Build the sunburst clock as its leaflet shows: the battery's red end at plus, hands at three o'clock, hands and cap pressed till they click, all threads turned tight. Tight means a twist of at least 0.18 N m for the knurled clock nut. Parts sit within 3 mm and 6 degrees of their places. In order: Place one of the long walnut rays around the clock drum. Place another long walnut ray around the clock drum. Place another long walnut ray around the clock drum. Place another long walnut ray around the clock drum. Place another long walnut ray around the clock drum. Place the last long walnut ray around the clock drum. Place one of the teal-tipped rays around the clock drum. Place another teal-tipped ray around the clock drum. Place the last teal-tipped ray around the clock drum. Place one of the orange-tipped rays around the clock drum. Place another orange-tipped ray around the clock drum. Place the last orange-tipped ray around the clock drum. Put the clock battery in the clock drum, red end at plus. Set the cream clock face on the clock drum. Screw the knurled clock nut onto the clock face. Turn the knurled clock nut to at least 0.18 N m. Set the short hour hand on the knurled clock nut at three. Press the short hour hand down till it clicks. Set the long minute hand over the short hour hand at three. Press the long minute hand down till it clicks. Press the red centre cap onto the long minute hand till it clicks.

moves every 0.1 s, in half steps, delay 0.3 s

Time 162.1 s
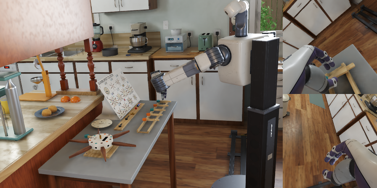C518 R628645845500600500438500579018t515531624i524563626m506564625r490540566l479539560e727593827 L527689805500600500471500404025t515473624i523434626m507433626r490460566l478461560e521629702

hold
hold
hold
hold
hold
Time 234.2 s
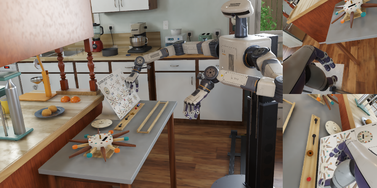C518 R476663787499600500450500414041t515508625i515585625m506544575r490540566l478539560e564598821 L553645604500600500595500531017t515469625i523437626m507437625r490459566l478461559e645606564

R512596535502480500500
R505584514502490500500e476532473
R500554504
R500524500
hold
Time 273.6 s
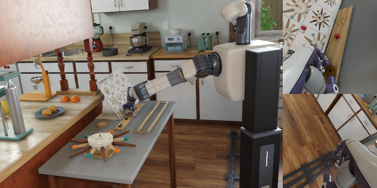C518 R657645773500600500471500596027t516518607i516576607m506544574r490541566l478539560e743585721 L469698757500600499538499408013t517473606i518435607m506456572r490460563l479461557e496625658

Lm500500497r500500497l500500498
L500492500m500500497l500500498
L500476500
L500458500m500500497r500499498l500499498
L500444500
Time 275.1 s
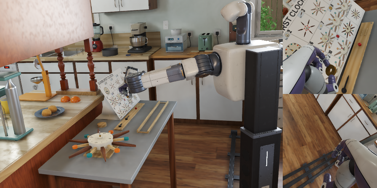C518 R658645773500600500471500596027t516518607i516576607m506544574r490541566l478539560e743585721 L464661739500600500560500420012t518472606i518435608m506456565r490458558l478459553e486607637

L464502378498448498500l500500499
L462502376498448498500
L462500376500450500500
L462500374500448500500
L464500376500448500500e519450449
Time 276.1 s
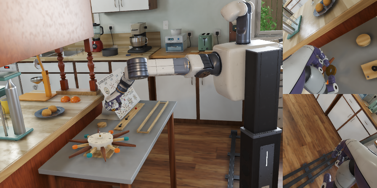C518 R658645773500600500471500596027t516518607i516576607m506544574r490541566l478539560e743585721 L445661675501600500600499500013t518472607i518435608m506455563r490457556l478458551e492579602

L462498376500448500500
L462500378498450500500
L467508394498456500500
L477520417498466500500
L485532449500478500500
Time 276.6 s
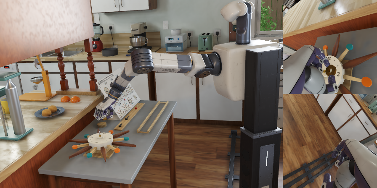C518 R658645773500600500471500596027t516518607i516576607m506544574r490541566l478539560e743585721 L436662643500600501590500544013t518472607i518435608m506455563r490457556l478458551e498570594

L493540476
L498536494
L500518502498500500500
hold
hold
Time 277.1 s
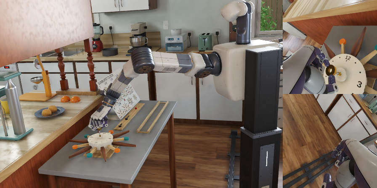C518 R657645773500600500471500596027t516518607i516576607m506544574r490541566l478539560e743585721 L433670631500600501581499559013t518472607i518435608m506455563r490457556l478458551e497571595

hold
hold
L500502498502500498500
L502502498502500496500
L502504498
L500508500
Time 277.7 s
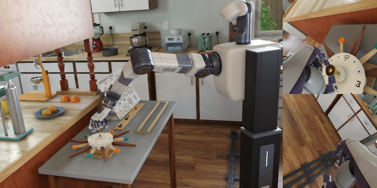C518 R658645773500600500471500596027t516518607i516576607m506544574r490541566l478539560e743585721 L433670631500600500581500559013t518472607i518435608m506455563r490457556l478458551e497572595

L500512500
L500512500
L500512500
L500512500
L500512500
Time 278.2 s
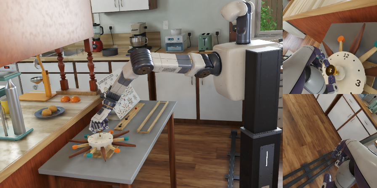C518 R658645773500600500471500596027t516518607i516576607m506544574r490541566l478539560e743585721 L433672631502600501581498559013t518472607i518435608m506455563r490457556l478458551e496572596

L500512500
L500512500
L500512500
L500508500
L500504500
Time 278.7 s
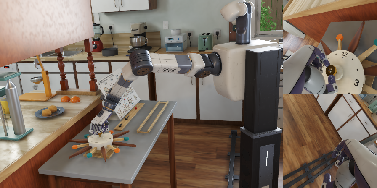C518 R658645773500600500471500596027t516518607i516576607m506544574r490541566l478539560e743585721 L433675631502600501581498559013t518472607i518435608m506455563r490457556l478458551e496574597

L500502500
L500502500
L500504500
hold
L500504500
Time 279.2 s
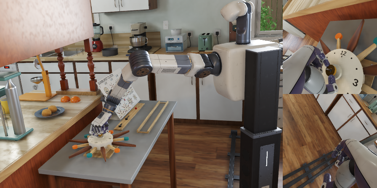C518 R658645773500600500471500596027t516518607i516576607m506544574r490541566l478539560e743585721 L433677631502600501581498559013t518472607i518435608m506455563r490457556l478458551e495574598

L500504502i501505498
L500506502t499498500i500504499m500501501r500500501l501500501
L500500500m500501503r500500502l501501502
Lt500498499r500501503
Li501504498m500500503l500501502
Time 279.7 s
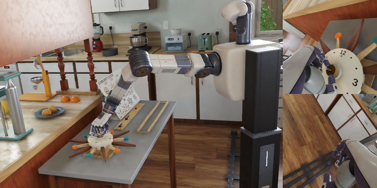C518 R658645773500600500471500596027t516518607i516576607m506544574r490541566l478539560e743585721 L433677631502600501581498559012t517472607i518435607m506455563r490457556l478458551e495575598

hold
hold
hold
L500500502500508502500
L500500500498518504500
L498500500500536504500
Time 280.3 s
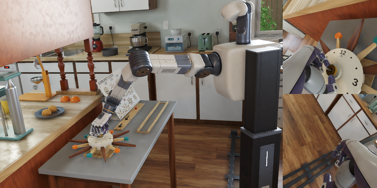C518 R658645773500600500471500596027t516518607i516576607m506544574r490541566l478539560e743585721 L433677631502600501581498559012t517472607i518435608m506456567r490458559l478459554e495575598

L498500500500552502500
L496500500500574500500
L496500502500594500500m500501501r500500501l501500501
L496500502500602500500
L496500504502604500500
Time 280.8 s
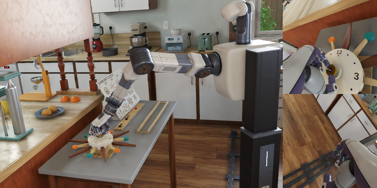C518 R658645773500600500471500596027t516518607i516576607m506544574r490541566l478539560e743585721 L432677631500600500599500517012t517472606i518435608m506456567r490458559l478459554e498570595

L498502504502604500500i501505498
L498500506502604500500t500497499m500499499r500500499l500500499
L500500506502604500500i501506498m500499498r500499498l500500498
L500500506502604500500t500496499m500500497r500499497
L502502506502604500500m500500497l500499498
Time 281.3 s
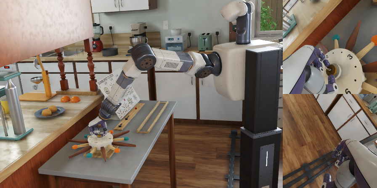C518 R658645773500600500471500596027t516518607i516576607m506544574r490541566l478539560e743585721 L431677631500600500578500438011t517472606i518435608m506456568r490458560l479460554e498567595

L502502506500604500500r500499498
L504502506500604500500i501507497m500499498l500499499
L504502506500604500500
L504502506500604498500
L504502504500598498500
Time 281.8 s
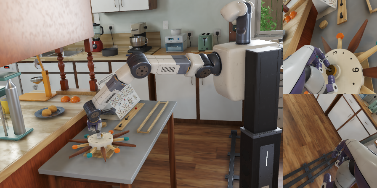C518 R657645773500600500471500596027t516518607i516576607m506544574r490541566l478539560e743585721 L431677632499600500498500400012t517472607i517435608m506456564r490457557l478459552e491581603

L504502502500580498500
L504502502500558500500
L504500502500534500500
hold
hold
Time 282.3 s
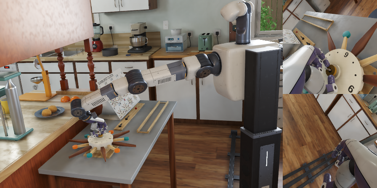C518 R657645774500600500471500596027t516518607i516576607m506544574r490541566l478539560e743585721 L432677633500600501427500432012t516472607i517435608m506455563r490457557l478458551e487604620

L502498498
hold
hold
L500500500
hold
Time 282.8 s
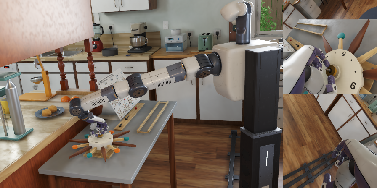C518 R657645773500600500471500596027t516518607i516576607m506544574r490541566l478539560e743585721 L432677633500600501425500434012t516472607i517435608m506455563r490457557l478458551e487608624

Lt502498499i501503498
L500502500500492500500t500499500i500501500
L500502500500480500500t500502500i500498500
L500502500500462500500t499505501i499496500
L500500500500440500500
L498498500502416500500t500503500
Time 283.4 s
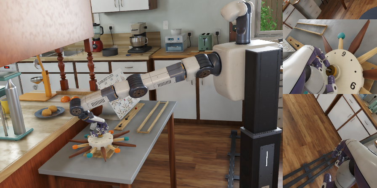C518 R657645773500600500471500596027t516518607i516576607m506544574r490541566l478539560e743585721 L432677633500600500427500432012t516472607i517435608m506455563r490457557l478458551e487605621

L498496500502398502500t501500499i500498500m500501505r500500503l501502502
L498498498502386502500i500499500m500500506r500502506l500501503
L500498498502384500500t501499499m500500506r500501504l501502506e533406446
L500498496502382500500m500500506r500503504
L500496498500382500500t501499500m500501505r500502504l500500503
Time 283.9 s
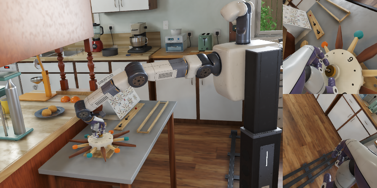C518 R657645773500600500471500596027t516518607i516576607m506544574r490541566l478539560e743585721 L431678633500600500492500400019t516477607i517430608m506456567r490458559l478460553e490581606

L500498496500384500500m500501504l500500502
L502498498500386500500l500500502
L504498498500386500500r500499501
L504498498500386500500
L506500498500386500500
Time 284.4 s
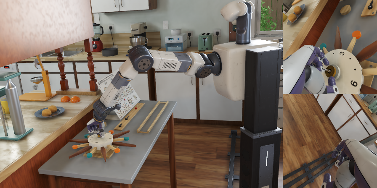C518 R658645773500600500471500596027t516518607i516576607m506544574r490541566l478539560e743585721 L431677632500600500574500432018t517476607i517430608m506457574r490460565l478460558e498567596

L504500500500386500500
L504500502498386500500
L504500502498384498500
L504500502500384498500
L504500502500384500500
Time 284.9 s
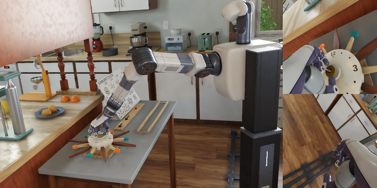C518 R658645773500600500471500596027t516518607i516576607m506544574r490541566l478539560e743585721 L432677631500600501597500524017t517476607i517430608m506457574r490460566l478461559e498574593

L504500502498386500500
L504500504498386498500
L504500504500386498500
L502500504500386498500
L502500504500388498500
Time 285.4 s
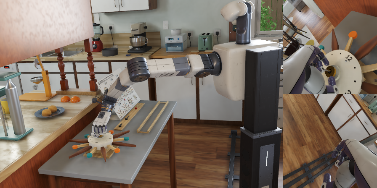C518 R658645773500600500471500596027t516518607i516576607m506544574r490541566l478539560e743585721 L433677631499600501532500595017t517476607i517430608m506457574r490460566l478461559e490587606

L500500504500396498500
L500500504498420500500
L500500502498448500500
L502500500500474500500
hold
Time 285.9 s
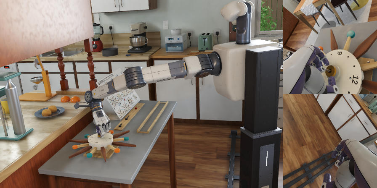C518 R657645773500600500471500596027t516518607i516576607m506544574r490541566l478539560e743585721 L433677633500600501441499580017t517476607i517430608m506457574r490460566l478461559e486599622

hold
hold
L498500500500504500500t501495500i501505500
L498500500498506500500
L498500500498508500500i500505500
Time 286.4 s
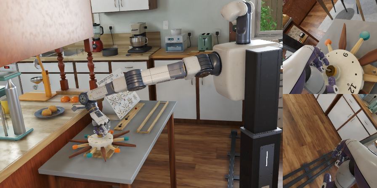C518 R658645773500600500471500596027t516518607i516576607m506544574r490541566l478539560e743585721 L433677633500600500428500569017t517476607i517430608m506457574r490460566l478461559e486601623

L500500500500514500500t500502500i500501500
L500500498500526500500t499499498i500503498
L500500498500542500500t500496498i501506497m500500497r500500497l501500498
L500502498500570500500t500493497i501508496
L500500498500596500500t500496499i501505498m500500497r500500497l501500497
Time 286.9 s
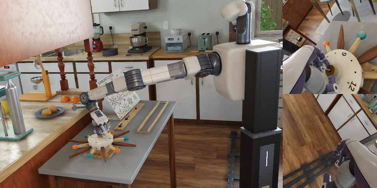C518 R658645773500600500471500596027t516518607i516576607m506544574r490541566l478539560e743585721 L433677633500600500439500580013t517473606i517434608m506457574r490460566l478461559e486599622

L500500496500610500500t500498499i500504499m500500497r500500497
L498500496500612500500t501497499m500500497l500500498
L498500496500612500500t501496498i501506498m500500497r500500497l500500498e522448437
L498500498500612498500t500495498m500500497r500500497l500500498
L496502498500612498500t500494497i501507497m500500497l500499498
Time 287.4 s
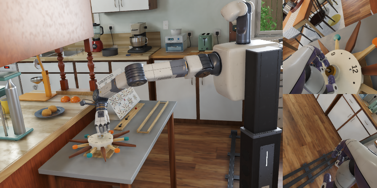C518 R658645773500600500471500596027t516518607i516576607m506544574r490541566l478539560e743585721 L433677632500600500512500599012t517473606i517435608m506457569r490460561l479461556e489588609

L496502498500612500500m500500497r500499497l500499498
L496500498502612500500t501492497i501509497m500500497l500499498
L496502498502612500500m500499498l500499498e532456460
L494502500502610500500
L494502500500612500500m500499499r499499499l500499499
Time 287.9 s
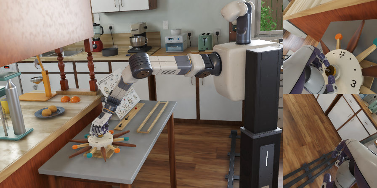C518 R658645773500600500471500596027t516518607i516576607m506544574r490541566l478539560e743585721 L432677631500600500594500534012t517472607i517435608m506456564r490459557l478459552e496574595

L494502502500612500500
L494502502500612500500
L494502504502612500500
L494502504502612500500
L496502506502612498500
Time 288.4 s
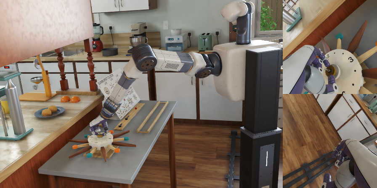C518 R658645773500600500471500596027t516518607i516576607m506544574r490541566l478539560e743585721 L432677632500600499585500447012t517473607i517435608m506455563r490458556l478458551e499566596

L496502506500612498500
L498502506500612498500
L498502506500610500500
L498502506502606500500
L498502506502598500500
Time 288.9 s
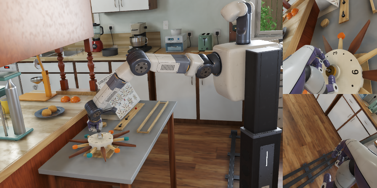C518 R657645773500600500471500596027t516518607i516576607m506544574r490541566l478539560e743585721 L432677632500600499491499400012t517473607i517435608m506455563r490458556l478458551e491578605

L500502504500578498500
L500502504500552498500
L498502502500536500500
L500502504500524500500e502558572
hold
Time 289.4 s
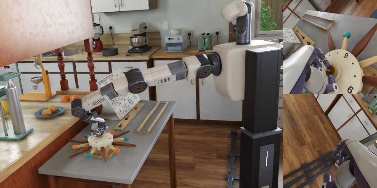C518 R657645773500600500471500596027t516518607i516576607m506544574r490541566l478539560e743585721 L432677633500600500429500429012t518472607i517435608m506455563r490458556l478458551e487603618

hold
hold
hold
L498504502500494500500t500494498i501507497r500499500e499488482
L498502502500486500500t500498499i500502499e497466456
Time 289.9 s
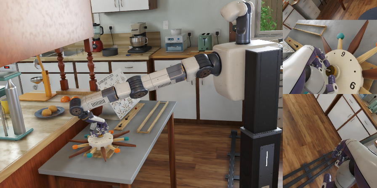C518 R658645773500600500471500596027t516518607i516576607m506544574r490541566l478539560e743585721 L432677633500600500424500435012t517472607i517435608m506455563r490458556l478458551e487610627

L498502500500470502500t500501500i500499500r500501500
L498502502502452502500t500504501i500497500r500501500
L498500502502426500500t500505501i500496500
L496500500502404500500
L498498496500392500500t500502499e521386453
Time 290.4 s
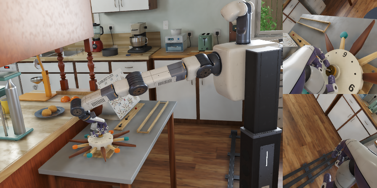C518 R657645773500600500471500596027t516518607i516576607m506544574r490541566l478539560e743585721 L432678633500600500443500418015t517475607i517433608m506455563r490459556l478458551e488599615

L498498494500386502500t500499499i499498500m500501505r500502502l501502502
L500496494502384502500m500502507r500501506l501502503
L500498494500384502500i500499500m500500506
L498498496500384502500m500500505l500501505
L498500496500384502500m500500504r500500502
